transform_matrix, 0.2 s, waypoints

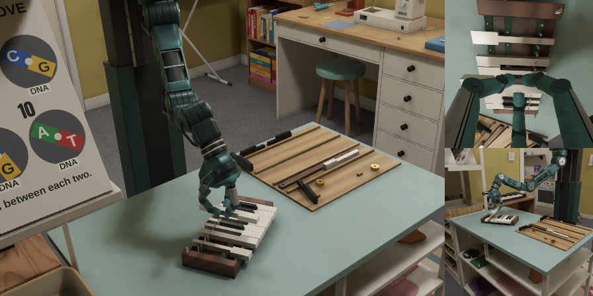R 636 -197 110, -3 4 -100, -100 -5 3, 18, tips 0 -16 151, 12 7 151, -19 11 153. Base. Camera 1498 -779 836, -73 50 -47, 59 80 -6
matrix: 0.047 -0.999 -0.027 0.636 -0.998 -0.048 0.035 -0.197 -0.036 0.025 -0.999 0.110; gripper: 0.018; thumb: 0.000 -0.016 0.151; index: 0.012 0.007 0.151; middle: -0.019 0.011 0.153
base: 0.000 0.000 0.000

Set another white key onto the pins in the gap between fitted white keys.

matrix: 0.004 -1.000 -0.018 0.649 -0.999 -0.005 0.033 -0.220 -0.034 0.018 -0.999 0.091; gripper: 0.003; thumb: 0.000 -0.014 0.151; index: 0.008 0.005 0.149; middle: -0.011 0.006 0.150
